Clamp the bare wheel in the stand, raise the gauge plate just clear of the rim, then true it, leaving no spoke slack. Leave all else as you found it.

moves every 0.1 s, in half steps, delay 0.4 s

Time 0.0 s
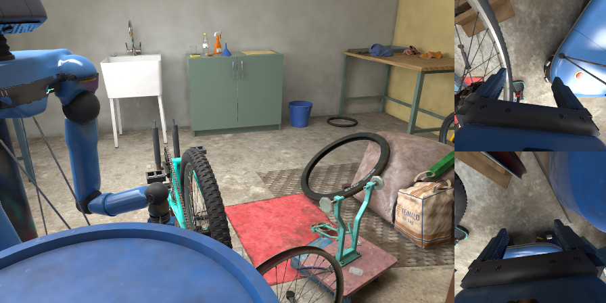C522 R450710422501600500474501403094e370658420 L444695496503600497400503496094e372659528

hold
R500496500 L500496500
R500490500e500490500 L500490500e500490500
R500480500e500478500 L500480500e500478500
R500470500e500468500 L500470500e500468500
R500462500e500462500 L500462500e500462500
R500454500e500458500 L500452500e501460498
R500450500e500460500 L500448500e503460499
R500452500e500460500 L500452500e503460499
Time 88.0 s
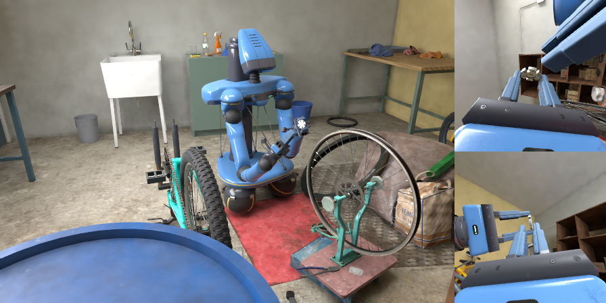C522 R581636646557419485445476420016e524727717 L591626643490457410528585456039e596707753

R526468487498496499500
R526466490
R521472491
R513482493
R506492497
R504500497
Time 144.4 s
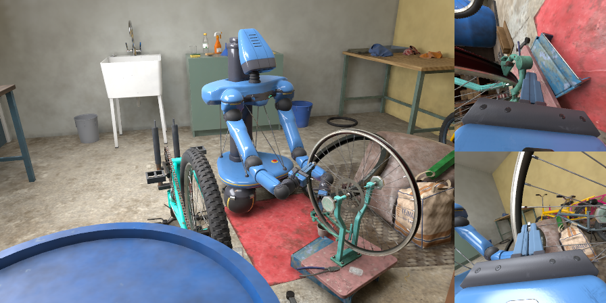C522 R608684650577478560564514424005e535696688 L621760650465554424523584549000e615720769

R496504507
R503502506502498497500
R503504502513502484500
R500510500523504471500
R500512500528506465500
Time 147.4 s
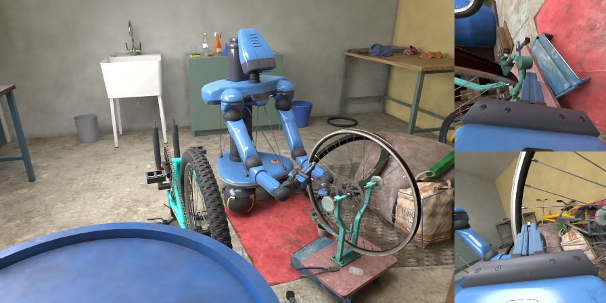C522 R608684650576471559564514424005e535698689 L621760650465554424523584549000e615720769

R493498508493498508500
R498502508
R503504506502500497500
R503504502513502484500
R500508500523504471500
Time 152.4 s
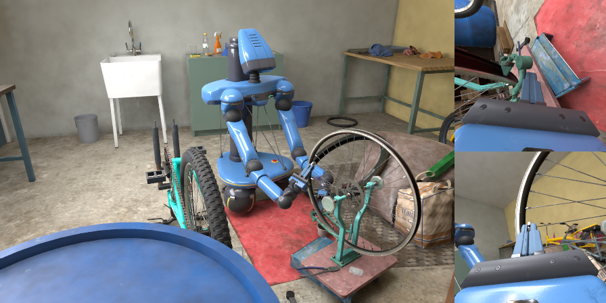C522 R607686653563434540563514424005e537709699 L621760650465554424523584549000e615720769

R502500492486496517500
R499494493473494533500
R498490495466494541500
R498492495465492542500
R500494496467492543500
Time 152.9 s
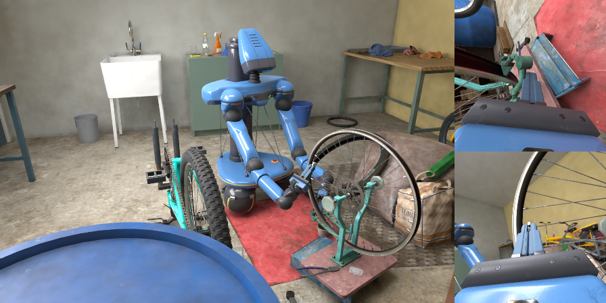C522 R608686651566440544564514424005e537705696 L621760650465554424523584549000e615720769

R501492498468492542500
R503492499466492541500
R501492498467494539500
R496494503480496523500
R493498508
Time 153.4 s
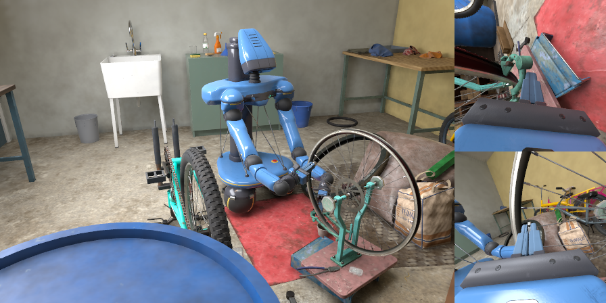C522 R608683650577487562564514424005e535696688 L621760650465554424523584549000e615720769

R498502508
R503504506504500497500
R503504502512502486500
R500510500522504473500
R500512500527506467500
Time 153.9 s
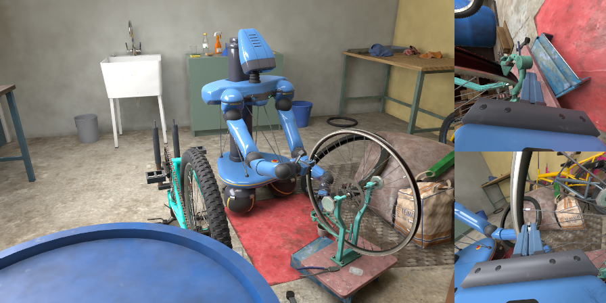C522 R607681652575511565563514424005e536692686 L621760650465554424523584549000e615720769

R500510500528506465500
R502510501528506465500
R502510501528506465500
R503512502528506465500
R503512502528506465500
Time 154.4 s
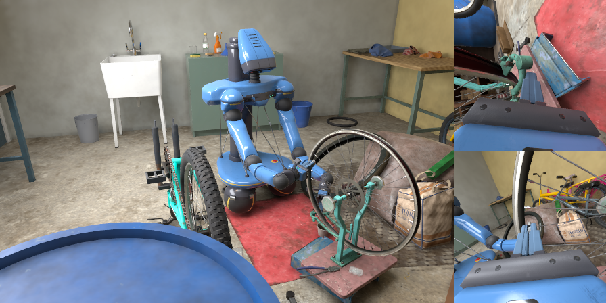C522 R607683652577481561563514424005e534700690 L621760650465554424523584549000e615720769

R503510502528506465500
R504510500526506469500
R504508497516504479500
R504506493
R503504490
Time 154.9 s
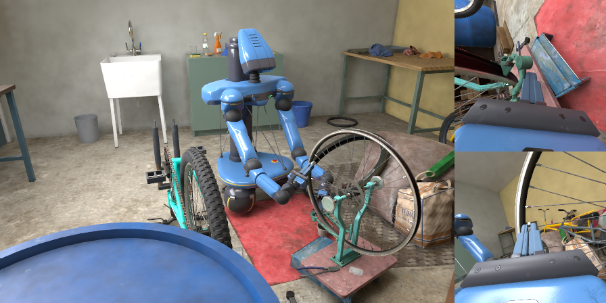C522 R607685652568443546564514424005e536708697 L621760650465554424523584549000e615720769

R503504490498500503500
R501500489488498518500
R499494493474494534500
R498492495466492541500
R500494496465492542500
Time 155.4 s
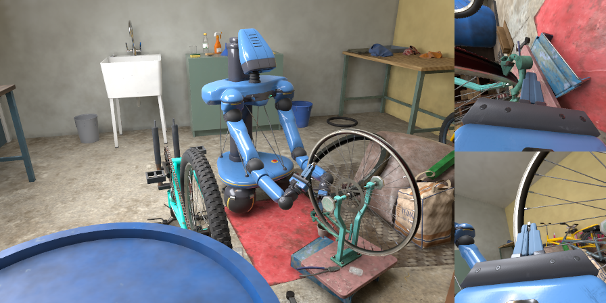C522 R608686651564435542564514424005e538706697 L621760650465554424523584549000e615720769

R500492496465494542500
R499492497465494542500
R503492499467492543500
R503492499469492540500
R498496503480496523500
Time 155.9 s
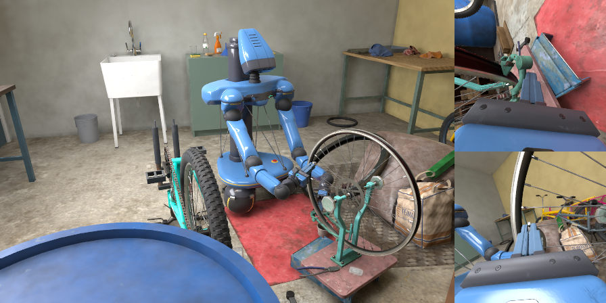C522 R608683650577477560563514424005e535698690 L621760650465554424523584549000e615720769

R493500508
R498502508
R503502504504500497500
R503504502512502486500
R500510500523504471500
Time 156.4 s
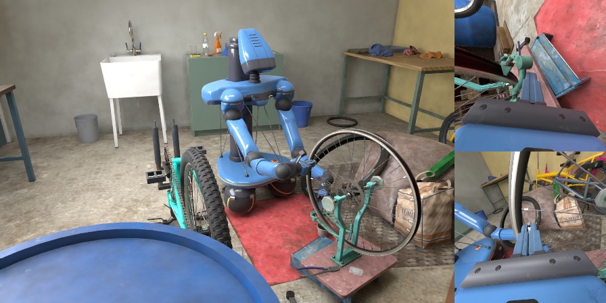C522 R607682651576512564563514424005e536692686 L621760650465554424523584549000e615720769

R500512500528504465500
R500510500528506465500
R502510501528506465500
R502510501528506465500
R503510502528506465500
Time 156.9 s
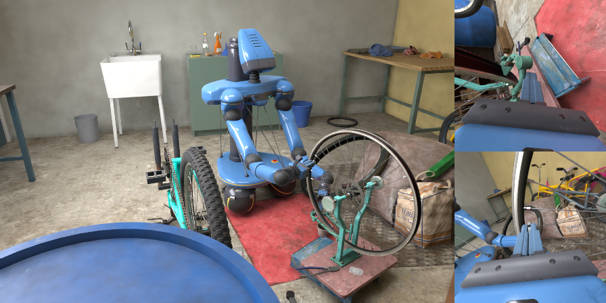C522 R607683652577489563564514424005e534698689 L621760650465554424523584549000e615720769

R503512502528506465500
R503512502528506465500
R503510502526506469500
R503508502515504481500
R504504500506502494500
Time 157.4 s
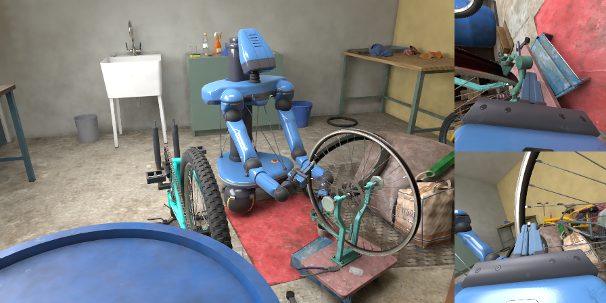C522 R607685652571450550564514424005e535706696 L621760650465554424523584549000e615720769

R503502499
hold
hold
hold
hold
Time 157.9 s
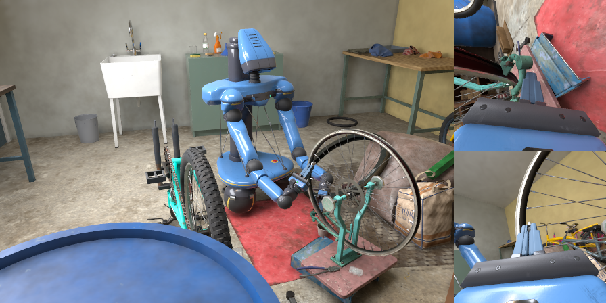C522 R607685653563434541563514424005e537709699 L621760650465554424523584549000e615720769

hold
R503504495
R504504493
R503504490
R504506489
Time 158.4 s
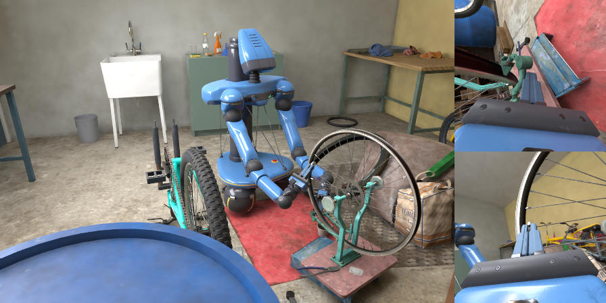C522 R607686653563434541563514424005e537709699 L621760650465554424523584549000e615720769

R499508490
R493510492
R491512491
R490514490
R482508483490498510500
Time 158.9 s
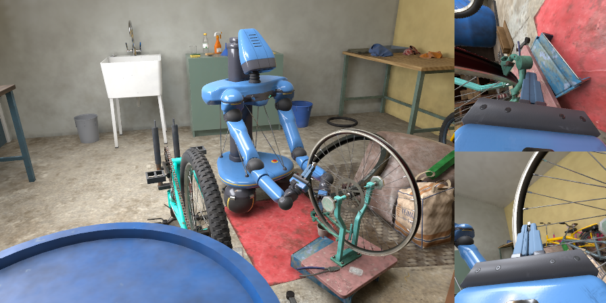C522 R608686651563434541564514424005e538706697 L621760650465554424523584549000e615720769

R478496478483496523500
R487478479491492529500
R502466480500492532500
R510460483505492532500
R507460483506492531500
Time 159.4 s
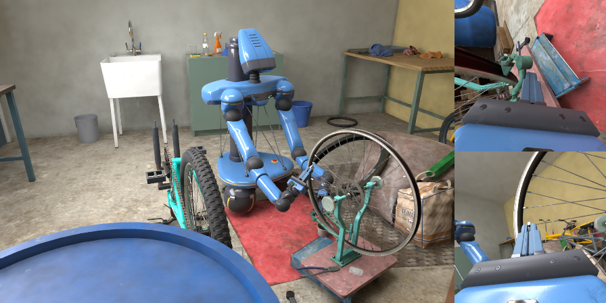C522 R603687647568443546563514424005e535701692 L621760650465554424523584549000e615720769

R507460483506492531500
R507460483506492531500
R506460485508490532500
R506460485506490531500
R506460485505492532500
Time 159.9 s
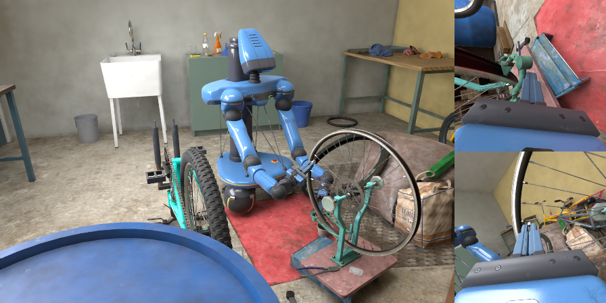C522 R605676643578464551562536430005e533697688 L621760650465554424523584549000e615720769

R506462485503492531500
R516474493494486527500
R523486504487482523500
R520494509490488513500
R512500507
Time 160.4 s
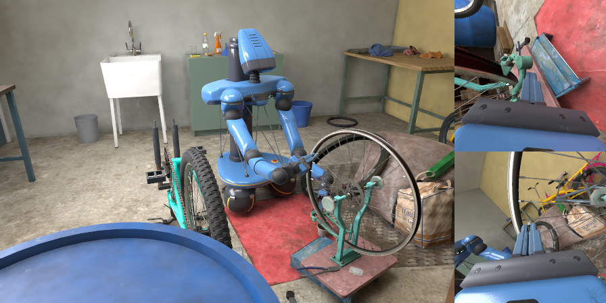C522 R607665639581486557554557437005e534682681 L621760650465554424523584549000e615720769

R506504501
R501502498500500500500
hold
R500504496
hold
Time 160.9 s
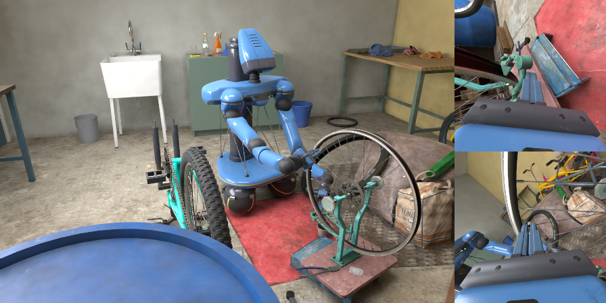C522 R611662641577498564553558438005e538669678 L621760650465554424523584549000e615720769

hold
R503502502
R507504504
R509504505498500499500
R507502504
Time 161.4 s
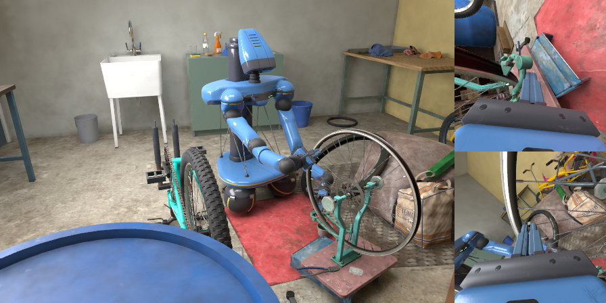C522 R611662641577498564553558438005e538668678 L621760650465554424523584549000e615720769

R504502500
hold
hold
R496498503
R494496506
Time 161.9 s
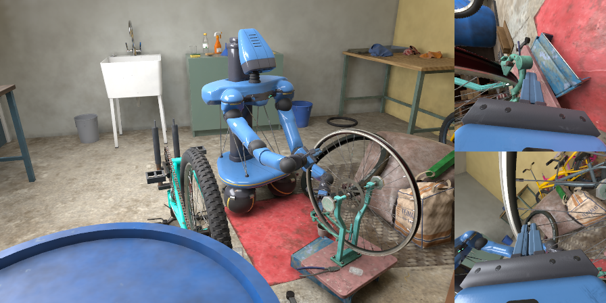C522 R612663643577499564553558438005e539671679 L621760650465554424523584549000e615720769

R499498506
R504500505504502497500
R503504502511510488500
R501508503519520478500
R500510504522524473500
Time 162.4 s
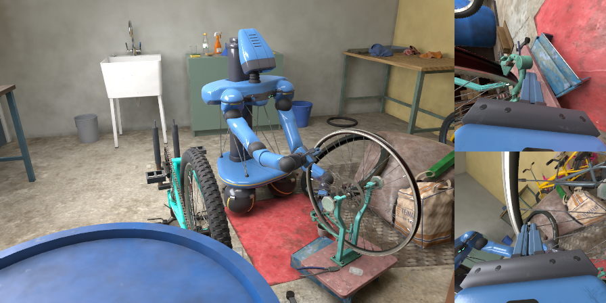C522 R612662644577499564553557438005e539675680 L621760650465554424523584549000e615720769

R500510504523524471500
R500508504523524471500
R500508504523524471500
R501508507524524472500
R501510507524526472500
